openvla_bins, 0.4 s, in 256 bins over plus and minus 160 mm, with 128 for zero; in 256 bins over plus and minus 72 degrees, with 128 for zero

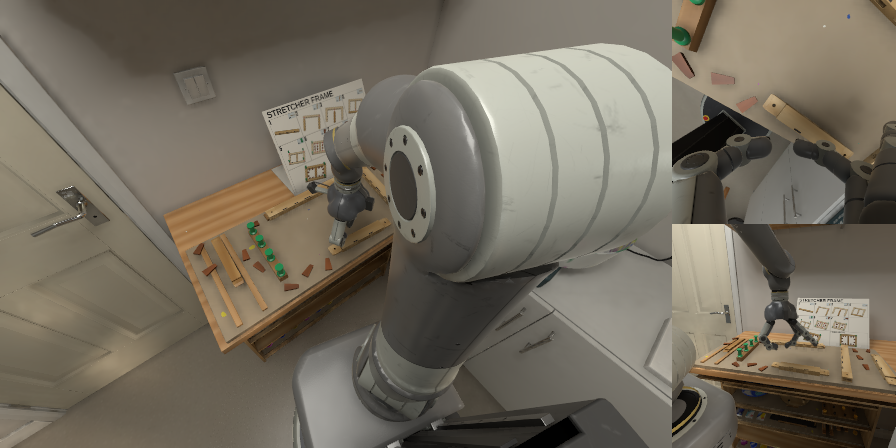R 29 19 729, 2 61 79, 40 -73 55, 25, tips 0 -27 158, 30 124 158, 0 21 160, -30 124 158. Camera 691, 0 -63 -78

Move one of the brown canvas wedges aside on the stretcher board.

105 149 130 129 155 161 38 128 129 128 128 128 127 128 129 128 128 128 127
